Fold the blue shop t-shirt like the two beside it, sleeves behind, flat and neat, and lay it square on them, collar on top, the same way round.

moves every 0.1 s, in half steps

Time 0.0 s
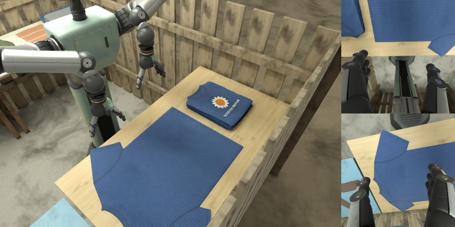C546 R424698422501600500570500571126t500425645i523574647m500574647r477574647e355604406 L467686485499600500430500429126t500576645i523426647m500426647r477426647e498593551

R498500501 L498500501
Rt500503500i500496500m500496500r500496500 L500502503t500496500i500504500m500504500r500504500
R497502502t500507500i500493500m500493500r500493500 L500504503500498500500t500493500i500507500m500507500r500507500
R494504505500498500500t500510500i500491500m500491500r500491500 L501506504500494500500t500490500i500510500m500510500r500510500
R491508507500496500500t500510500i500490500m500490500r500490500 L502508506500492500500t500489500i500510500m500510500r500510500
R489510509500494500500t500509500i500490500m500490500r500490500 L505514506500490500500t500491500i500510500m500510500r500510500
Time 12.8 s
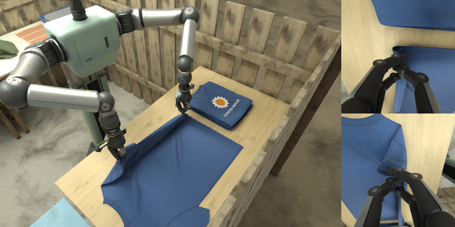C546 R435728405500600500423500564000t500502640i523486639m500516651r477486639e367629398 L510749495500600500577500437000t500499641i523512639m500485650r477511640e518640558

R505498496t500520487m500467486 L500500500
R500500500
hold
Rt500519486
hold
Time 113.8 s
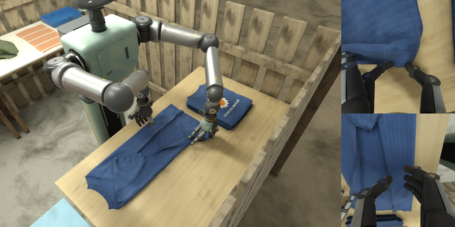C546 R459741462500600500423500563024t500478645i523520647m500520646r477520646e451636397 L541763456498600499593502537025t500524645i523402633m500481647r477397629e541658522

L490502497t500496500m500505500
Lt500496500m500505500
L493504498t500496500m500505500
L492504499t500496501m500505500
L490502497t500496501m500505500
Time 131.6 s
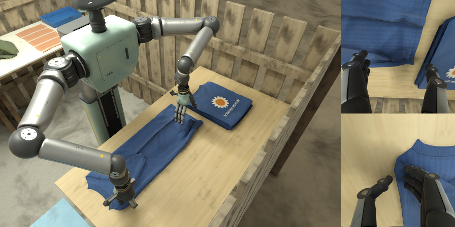C546 R445761363500600500426500567024t500478645i523520647m500520646r477520646e383649362 L514743482514598489563500578126t500575645i523425646m500427647r477425646e543647546

Rt500498500i500502500m500502500r500502500 Lt500500499i500502500m500500499r500503500
Rt500494500i500505500m500505500r500505500 Lt500495499i500506500m500505499r500506500
R498498501t500491500i500508500m500508500r500508500 L498500501500502500500t500492500i500508500m500508500r500509500e500492497
R498494501t500491500i500509500m500509500r500509500 L499500498500504500500t500491500i500510500m500510500r500510500e499482496
R498492501 L499500498500506500500t500490500i500510500m500510500r500510500e499482493
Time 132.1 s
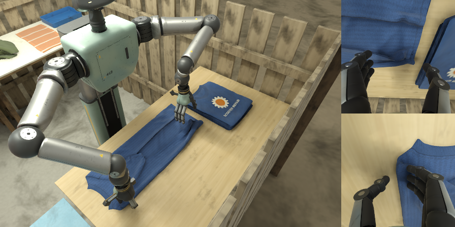C546 R445760363500600500426500567041t500470645i523529647m500529647r477529647e383649362 L514744482514598489565500576111t500566645i523437647m500437647r477437647e543645545

R500490503t500496500 L499500498501508502500t500491500i500511500m500511500r500510500
R500486503 L499500496501510502500t500493500i500511500m500511500r500510500
R500484503 L499498496502512499500t500494500i500511500m500511500r500511500
R498484501 L499498496502514499500t500494500i500511500m500511500r500511500
R500484500500502500500 L499498493503516500500t500493499i500511500m500511500r500512500
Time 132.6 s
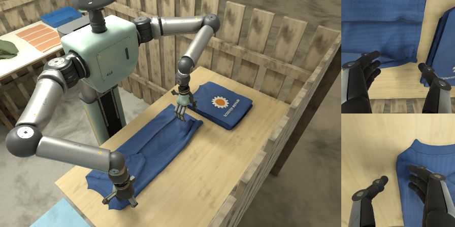C546 R446756363500600500426500568046t500468645i523531647m500531647r477531647e382648362 L514743480512599489573499569085t500556646i523453647m500454647r477453647e543644544

R500482503 L499500493503518500500t500492499i500511500m500511500r500512500
R501484504500504500500 L499500493503518500500t500491500i500512500m500512500r500512500
R502488506500508500500 L499500493503520500500t500490500i500511500m500510500r500511500
R502488509500510500500 L500498490503522500500t500490500i500505500m500505500r500505500
R501488512500512500500 L500498490503524500500t500490500i500504500m500504500r500504500
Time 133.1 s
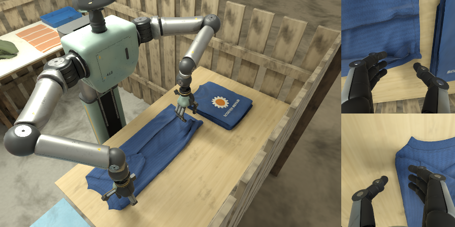C546 R446753364500600500431500572046t500468645i523531647m500531647r477531647e382646362 L514743477509599490585497553059t500543645i523467647m500467647r477467647e543643542

R502488516500512500500 L500498490503524500500t500490500
R503488520500514500500 L499500488503526500500t500499500i500501500m500501500r500501500
R505486526500514500500 L499500488503528500500t500492499i500506499m500505499r500505499
R505486529500514500500 L499500488503528500500t500498500i500501500m500501500r500501500
R506488536500514500500 L499498488503528500500t500495500e499488486
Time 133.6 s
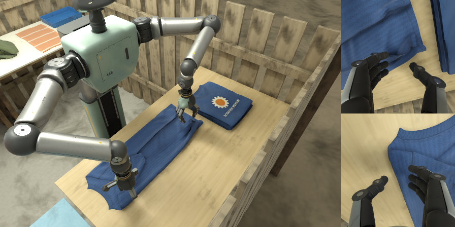C546 R448749370500600500441500581046t500468645i523531647m500531647r477531647e382645362 L514743474506599491595497530047t500535645i523471647m500470646r477470646e543643540

R506488541500516500500 L499498488503530500500t500492499i500503500m500503500r500503500
R507488545500518500500 L499500488504532499500t500497500i500499500m500499500r500499500
R509488551500518500500 L499500486504532499500
R510490555500516500500 L499498486503532500500
R510490558500516500500 L499500486504534502500t500501500
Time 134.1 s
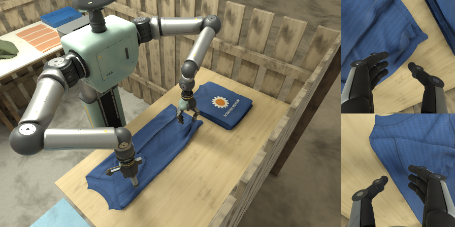C546 R450746384500600500455500589046t500468645i523531647m500531647r477531647e386645362 L514742470503600493600496500045t500532645i523470647m500470647r477470646e543641535

R510490561500518500500e536494504 L499500486506534501500
R512490564500518500500 L499500486504534499500
R513492566500518500500 L499500486503534500500
R512494567500518500500 L497500487504536502500
R512492567500518500500e555484512 L498498484504536499500
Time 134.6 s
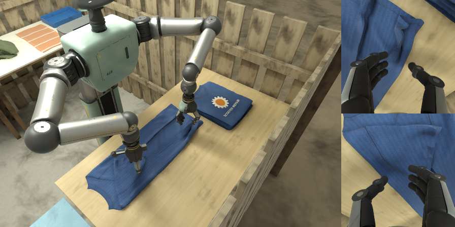C546 R454744401500600500471500596046t500468645i523531647m500531647r477531647e397645363 L514742466501600496594498466045t500532645i523469647m500469647r477469646e542640529

R512494567500520500500e560478514 L498500484504536499500
R512496564500520500500e559490517 L499500486504536499500
R512496564501520502500e556498517 L498500484506538501500
R513498559500520500500 L496500485503536500500
R513500556500520500500 L496500485503536500500
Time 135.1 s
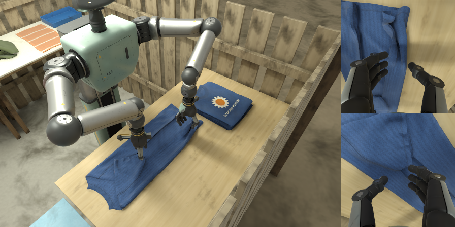C546 R457743418500600499489501599046t500468645i523531647m500531647r477531647e413642368 L514742461500600500577500436045t500532645i523469647m500469647r477469646e541638522

R513500553502518499500e551490523 L497500487502538499500
R513498549502518499500e547478524 L498500484500538500500
R511500547500520500500e548488526 L496502485500538500500e495490484
R510502548500520500500 L497502487500536500500
R513500546500518500500 L498500484500536500500
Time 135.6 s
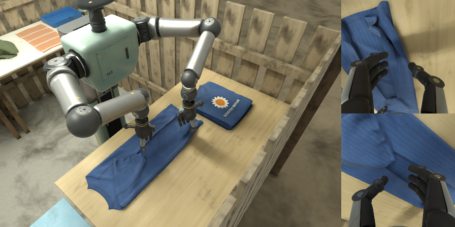C546 R461743432500600500507500600046t500468645i523531647m500531647r477531647e426640375 L514743457500600500550500413045t500532645i523469647m500469647r477469646e539636517

R511502547500518500500 L495502487500536500500
R511500547500518500500 L495502487500536500500e496506485
R513500546500518500500 L497502487500534500500
R513502543500516500500e540492532 L497504487500534500500
R512504541500516500500e541478536 L497502487499534498500
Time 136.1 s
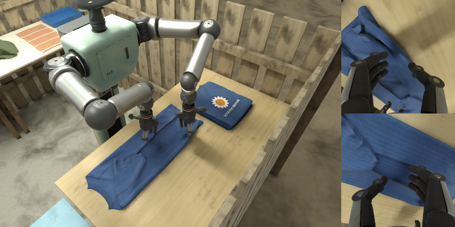C546 R465743444500600500524500597046t500468645i523531647m500531647r477531647e438641383 L513743453500600500518500402045t500532645i523469647m500469647r477469646e538636513

R510502543499516498500e540488538 L496502488499532498500
R509502541500516500500e533500533 L497502490500532500500
R510504538500516500500 L496502488500532500500
R511504537500516500500 L496502488500530500500
R511506537502516499500 L496504488500530500500
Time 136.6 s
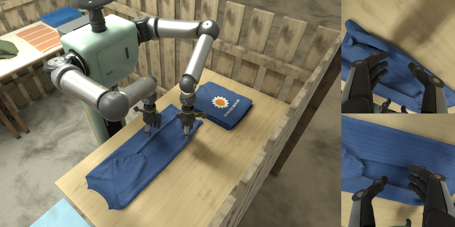C546 R468744455499600500538500592046t500468645i523531647m500531647r477531647e447640392 L512744450500600500488500401045t500532645i523469647m500469647r477469646e537635509

R512504534502514499500 L497504490500528500500
R510504533499514498500 L495504491500526500500
R509504531499514498500 L495502491500526500500
R508506529500512500500 L497502492500526500500
R508506529500512500500 L495504491500524500500
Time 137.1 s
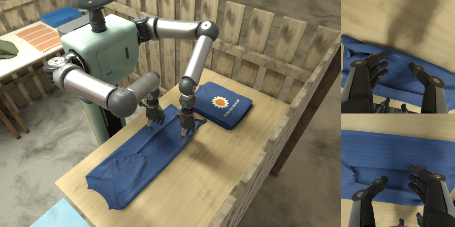C546 R471745463500600500550500587046t500468645i523531647m500531647r477531647e453643399 L512745447500600500464500407045t500532645i523469647m500469647r477469646e535635506

R508506527500512500500 L495504491500522500500
R507504525500510500500 L497502492500522500500
R506504523500510500500e514494522 L498502494499520498500
R504504522500508500500e514488525 L498502494499516498500
R506506518500508500500e512490521 L496502495500516500500
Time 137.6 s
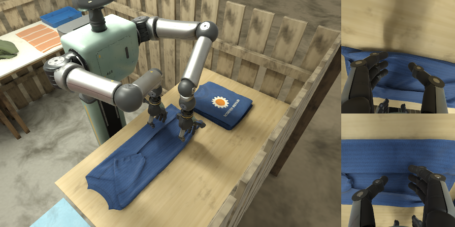C546 R473747469499600500558501582046t500468645i523531647m500531647r477531647e457643405 L511746445500600500447500415045t500532645i523469647m500469647r477469646e534634503

R505506516502508499500e508492517 L496502495500514500500
R505502513500506497500e507492512 L498500494500512500500
R503502513500506500500 L498500497500512500500
R501504512 L496500498500510500500
R500504510500504500500 L497502500500506500500
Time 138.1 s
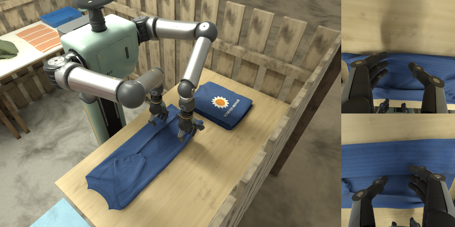C546 R475747473500600500562500578046t500468645i523531647m500531647r477531647e459643409 L511746444500600500438500422045t500532645i523469647m500469647r477469646e533634502

L499500498500504500500
R500500503 L499500498
hold
hold
hold
B499504500
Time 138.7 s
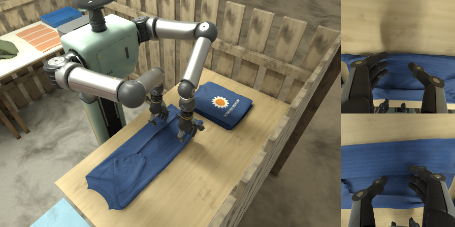C546 R475747473500600500563500578046t500468645i523531647m500531647r477531647e459643410 L511746443500600500437500422045t500532645i523469647m500469647r477469646e533634502

B496514500
B492528500
B488542500
B485551500
B484555500
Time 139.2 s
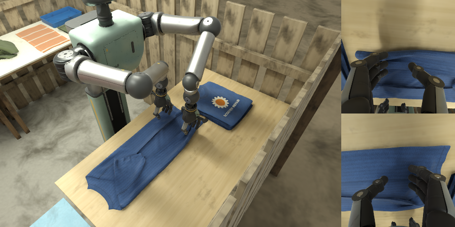C546 R482747489500600500563500578046t500468645i523531647m500531647r477531647e466643426 L518746459500600500437500422045t500532645i523469647m500469647r477469646e540634518

B484553500
B486547500
B490536500
B494523500
hold
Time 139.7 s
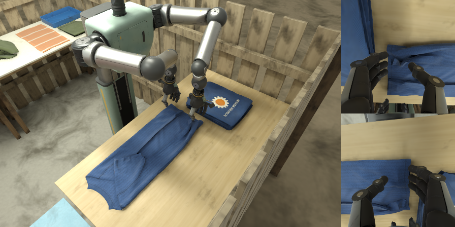C546 R491747512500600500563501578046t500468645i523531647m500531647r477531647e476643448 L528746482499600499437499422045t500532645i523469647m500469647r477469646e549634540

hold
hold
hold
hold
hold
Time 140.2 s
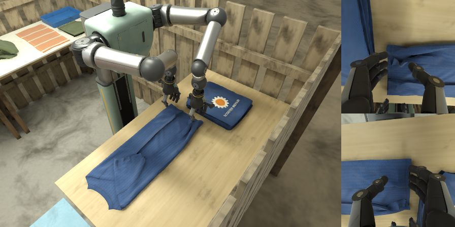C546 R491747511500600500563500578046t500468645i523531647m500531647r477531647e475643448 L527746481500600500437500422045t500532645i523469647m500469647r477469646e549634539

hold
hold
R497502500 L497502500
R498506501 L498506501
R500510500 L498512501
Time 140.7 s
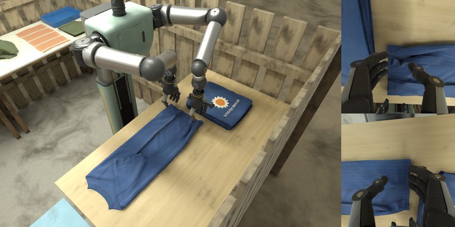C546 R491748511500600500563500578046t500468645i523531647m500531647r477531647e476643448 L527747481500600500437500422045t500532645i523469647m500469647r477469646e549634539

R502514499 L500516500
R502518499 L500520500
R502522499502500499500 L497522500502500499500
R502524499 L497524500
R502524499 L499526498
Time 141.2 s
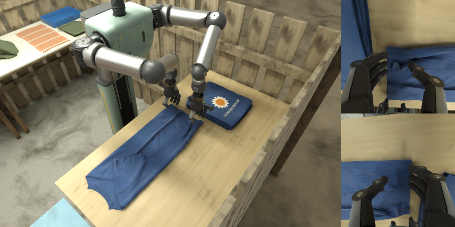C546 R492753511500600501563499578046t500468645i523531647m500531647r477531647e476647448 L527752481500600501437501422045t500532645i523469647m500469647r477469646e549638537

R500524500 L498528501
R503524500 L498528501
R503522500502500499500 L500526500500500497500
R502522499 L500524500
R500520497 L497520500
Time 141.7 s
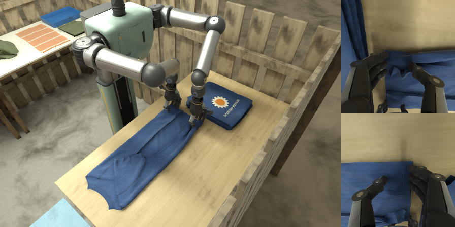C546 R493759510500600501563499578046t500468645i523531647m500531647r477531647e476652448 L527759481501600501437502422045t500532645i523469647m500469647r477469646e548643535

R500516500 L497516500
R500510500 L500512500
R500506500 L500508500
hold
R497504500 L498502501
